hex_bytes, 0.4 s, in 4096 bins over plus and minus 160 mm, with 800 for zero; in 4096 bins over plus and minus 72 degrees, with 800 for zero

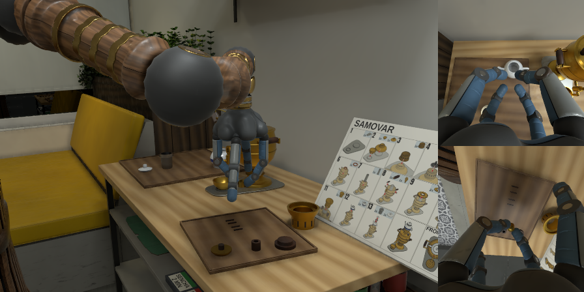R 44 304 966, 0 100 0, 98 0 -22, 10, tips 0 -14 178, 118 0 177, 0 15 178, -124 0 174. L -85 215 1565, 57 77 29, 80 -45 -39, 30, tips 0 25 179, 24 0 179, 0 -25 179, -25 0 179. Base. Camera 451, -1 22 98, 100 4 0

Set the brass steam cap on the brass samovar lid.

C157846027FB8018E3FFF8008008008008008008008008008008008008037FC801800800800D8A800800800800800800800800800800800800800800800
